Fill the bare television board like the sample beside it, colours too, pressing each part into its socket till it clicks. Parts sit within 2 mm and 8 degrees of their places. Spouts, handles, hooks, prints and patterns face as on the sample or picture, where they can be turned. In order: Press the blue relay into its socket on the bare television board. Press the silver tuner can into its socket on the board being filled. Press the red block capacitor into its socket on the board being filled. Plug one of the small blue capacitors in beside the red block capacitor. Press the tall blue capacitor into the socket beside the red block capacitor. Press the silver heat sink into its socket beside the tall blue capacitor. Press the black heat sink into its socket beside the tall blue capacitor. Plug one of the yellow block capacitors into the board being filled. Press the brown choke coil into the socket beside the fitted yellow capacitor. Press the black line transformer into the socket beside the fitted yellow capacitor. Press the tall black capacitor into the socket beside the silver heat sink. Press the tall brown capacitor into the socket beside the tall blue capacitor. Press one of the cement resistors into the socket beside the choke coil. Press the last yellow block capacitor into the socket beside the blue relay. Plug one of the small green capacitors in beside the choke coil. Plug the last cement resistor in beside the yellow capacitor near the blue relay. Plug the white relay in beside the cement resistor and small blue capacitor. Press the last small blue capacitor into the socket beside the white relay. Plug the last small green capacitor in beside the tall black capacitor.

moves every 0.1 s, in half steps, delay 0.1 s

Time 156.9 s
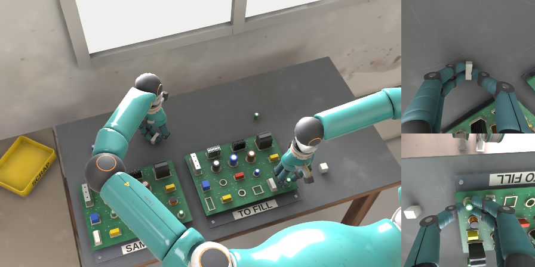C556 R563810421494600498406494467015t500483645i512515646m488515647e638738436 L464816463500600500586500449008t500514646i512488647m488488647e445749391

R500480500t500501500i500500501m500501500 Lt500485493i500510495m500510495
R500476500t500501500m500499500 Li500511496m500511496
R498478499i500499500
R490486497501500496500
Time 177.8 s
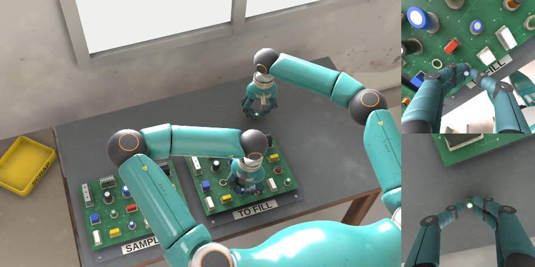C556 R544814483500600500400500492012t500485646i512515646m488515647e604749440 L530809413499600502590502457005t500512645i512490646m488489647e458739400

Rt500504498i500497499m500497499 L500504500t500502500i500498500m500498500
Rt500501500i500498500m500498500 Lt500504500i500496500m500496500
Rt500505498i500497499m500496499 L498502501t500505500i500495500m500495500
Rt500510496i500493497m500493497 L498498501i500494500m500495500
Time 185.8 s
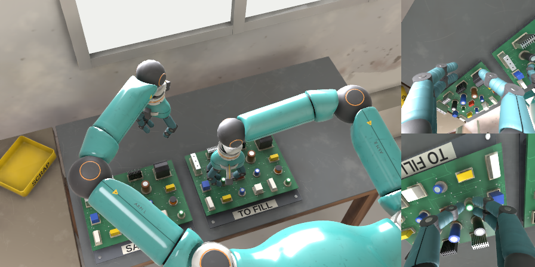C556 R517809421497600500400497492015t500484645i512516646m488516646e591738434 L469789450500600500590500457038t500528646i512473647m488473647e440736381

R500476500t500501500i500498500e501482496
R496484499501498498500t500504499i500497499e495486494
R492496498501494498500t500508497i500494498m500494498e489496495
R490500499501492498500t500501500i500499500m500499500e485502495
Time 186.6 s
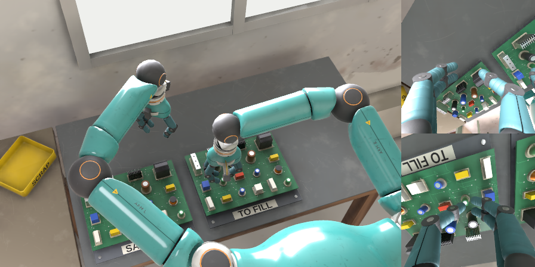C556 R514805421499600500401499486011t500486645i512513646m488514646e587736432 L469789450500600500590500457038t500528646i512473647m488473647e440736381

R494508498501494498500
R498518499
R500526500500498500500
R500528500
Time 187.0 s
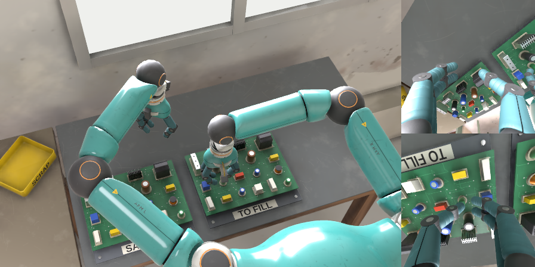C556 R513807420500600500401500483011t500486645i512514646m488514647e586738432 L469789450500600500590500457038t500528646i512473647m488473647e440736381

R498534499t500499501
R498534499t500498502
hold
Rt500497504 L497502503
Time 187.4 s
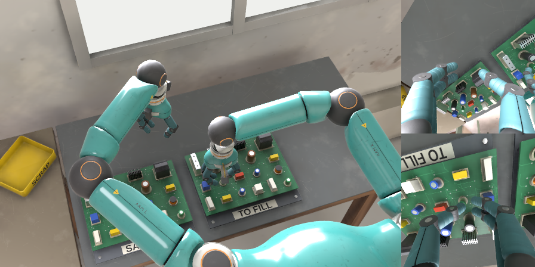C556 R513808420501600501402501483010t500487643i512514646m488514647e585738432 L469789450500600500590500457038t500528646i512473647m488473647e440736381

Rt500496504
R496530501
R498502501500500500500t500493504i500502500m500502500 L497502503
Rt500493505
Rt500493504
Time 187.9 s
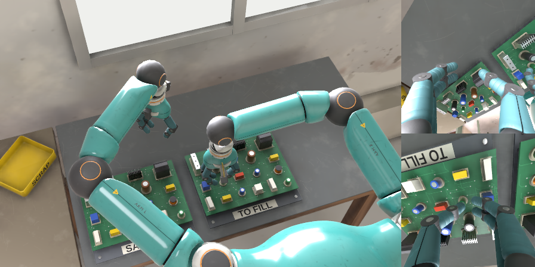C556 R513807421502600501402502483014t500484646i512515646m488515647e585738432 L468789450500600500590500457038t500528646i512473647m488473647e440736381

Rt500495502
hold
L500502500
Rt500495501
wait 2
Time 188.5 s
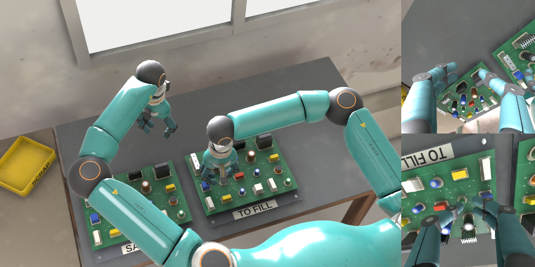C556 R513807420501600501402502483015t500483646i512515646m488516647e585738432 L469789450500600500590500457038t500528646i512473647m488473647e440736381

hold
R501500502t500496501i500499500m500499500
R503492503t500497501
R504478501t500499500
R511464499t500503499
R535458502
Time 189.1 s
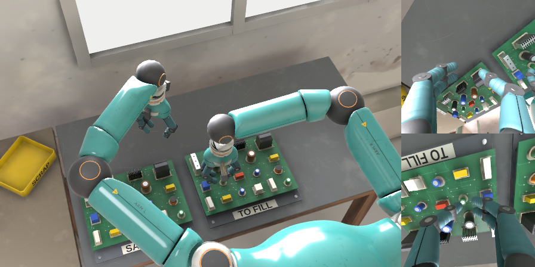C556 R513804421501600501402501483017t500481647i512515646m488515647e586735432 L469789450500600500590500457038t500528646i512473647m488473647e440736381

R561460504t500498499i500504500m500504500
R586466505t500489499i500512500m500512500e583468516
R601474505i500512500
R607480505
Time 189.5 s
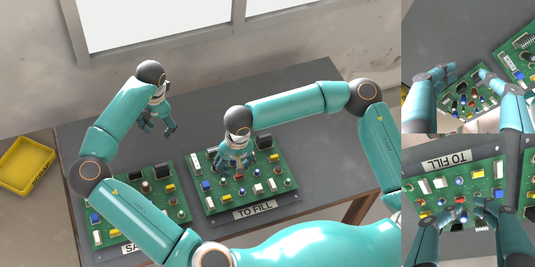C556 R528796422501600501402501483028t500476646i512521646m488521647e604729435 L469789450500600500590500457038t500528646i512473647m488473647e440736381

R607486505498500499500
R607488505e609492499
R609488506e612490490
R609490506e612492481
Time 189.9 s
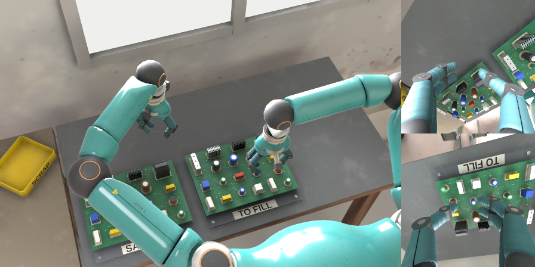C556 R551792423500600501402500483038t500472645i512527646m488527647e627728436 L469789450500600500590500457038t500528646i512473647m488473647e439736381

R609492506
R607494505
R607494505498500499500
R609494506
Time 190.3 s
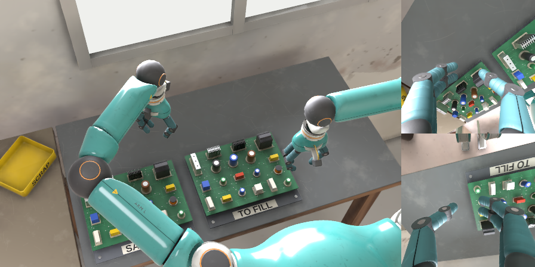C556 R575791424500600500402500483038t500472645i512527646m488527647e652728428 L469789450500600500590500457038t500528646i512473647m488473647e439736381

R607496505
R601496505e595502428
R591496504
R568496504500500500500
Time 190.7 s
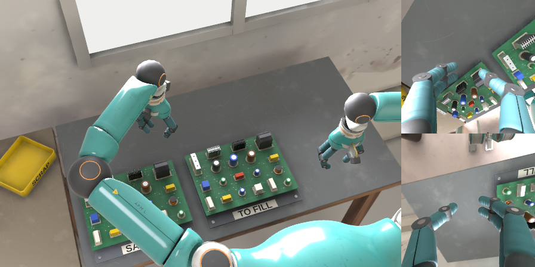C556 R597790425500600500402500483038t500472645i512527646m488527647e673730413 L469789450500600500590500457038t500528646i512473647m488473647e439736381

R545498503
R522500502
R508500500
hold
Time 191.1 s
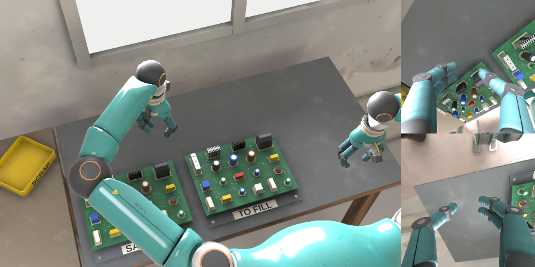C556 R606789426500600500402500482038t500472645i512527646m488527647e678731408 L469789450500600500590500457038t500528646i512473647m488473647e439736381

hold
hold
hold
hold
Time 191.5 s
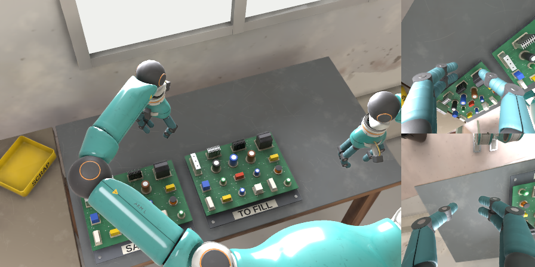C556 R606789426500600500402500482038t500472645i512527646m488527647e678731408 L469789450500600500590500457038t500528646i512473647m488473647e440736381

hold
hold
hold
hold
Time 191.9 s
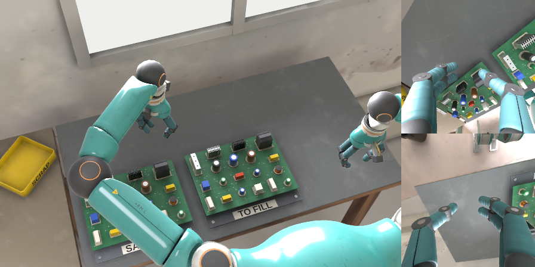C556 R606789426500600500402500483038t500472645i512527646m488527647e678731408 L469789450500600500590500457038t500528646i512473647m488473647e440736381

done
